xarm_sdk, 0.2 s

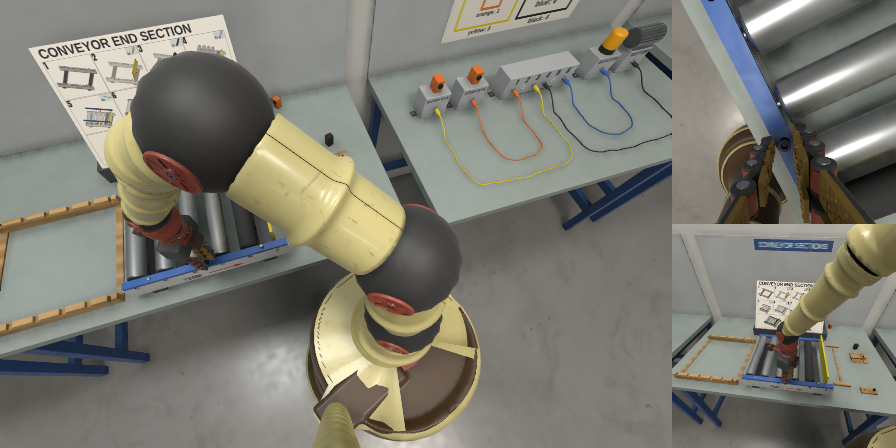R 465 249 107, -1 0 -100, 72 -69 0, 18. Base. Camera 25 156 905, 34 -28 -90, -62 -78 0
arm.set_servo_cartesian([465.0, 248.7, 106.5, -179.9, 0.4, 46.0])
arm.set_gripper_position(119)
base.move(0.0, 0.0, 0.0)

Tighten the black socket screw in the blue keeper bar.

arm.set_servo_cartesian([465.5, 249.0, 108.7, -179.9, 0.0, 54.0])
base.move(-0.1, -0.2, 0.0)
